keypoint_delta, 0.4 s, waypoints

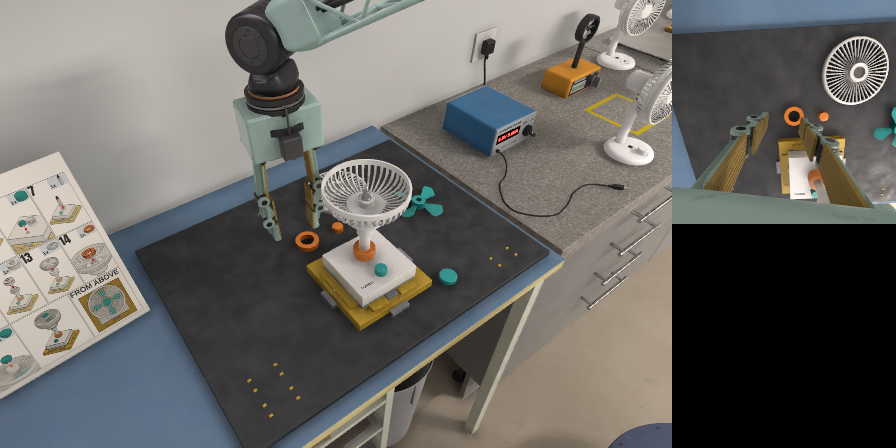R -89 601 640, 3 100 -4, 91 -2 41, 62. Camera 689, -1 69 72, 100 2 0

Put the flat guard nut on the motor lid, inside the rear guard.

R520524512520499475481502528
